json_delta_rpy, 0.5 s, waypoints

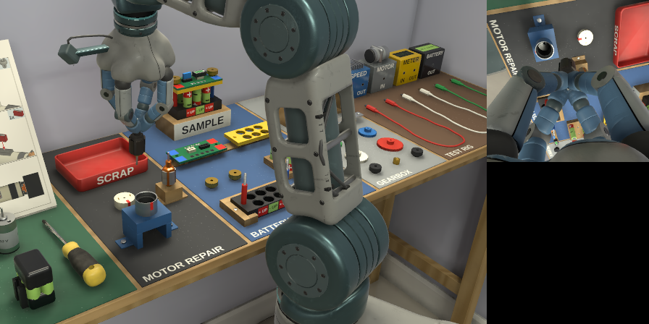R 605 60 205, 15 -8 -99, 52 -84 15, 0, tips 0 -8 157, 8 0 157, 0 8 158, -8 0 157. Base. Camera -145 541 639, 63 -60 -49, -67 -74 5

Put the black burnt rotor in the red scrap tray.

{"arm": {"position": {"x": 136.6, "y": -30.0, "z": -19.7}, "rotation": {"roll": -12.2, "pitch": -18.8, "yaw": 1.7}, "thumb": {"thumb_x": 0.0, "thumb_y": 12.4, "thumb_z": -7.3}, "index": {"index_x": -17.3, "index_y": 0.0, "index_z": -10.4}, "middle": {"middle_x": 0.0, "middle_y": -21.8, "middle_z": -13.9}, "ring": {"ring_x": 17.6, "ring_y": 0.0, "ring_z": -10.7}}}
